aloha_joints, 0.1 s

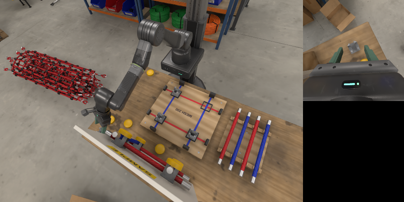R joints 0 58 48 -15 45 28, 850 -97 79, 50 -18 -85, -34 -94 0, 68. Torso joints 372. Base. Camera 887 381 817, -37 -37 -85, -54 83 -12
[-0.008, 1.015, 0.835, -0.263, 0.778, 0.495, 0.62, 0.372, 0.000, 0.000, 0.000]

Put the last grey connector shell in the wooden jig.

[-0.008, 1.034, 0.828, -0.266, 0.767, 0.499, 0.62, 0.372, 0.000, 0.000, 0.000]
